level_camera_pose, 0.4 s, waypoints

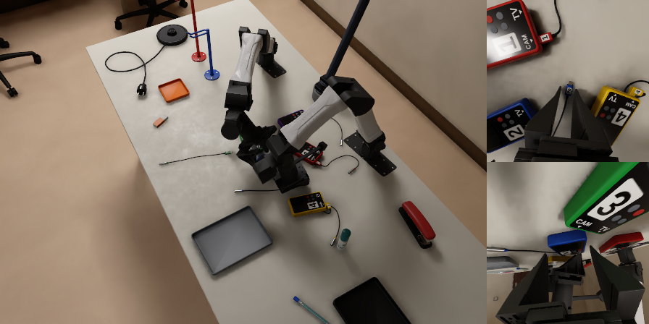R 39 1139 862, 58 72 -37, 54 0 84, 75. L 189 1160 784, 24 97 10, 38 0 -93, 24. Camera 1178, -1 80 60, 100 1 0
R510785465558572463554500584075 L547790446524597510538500407024

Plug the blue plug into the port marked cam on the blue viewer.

R510789466558572463554500584075 L547791446
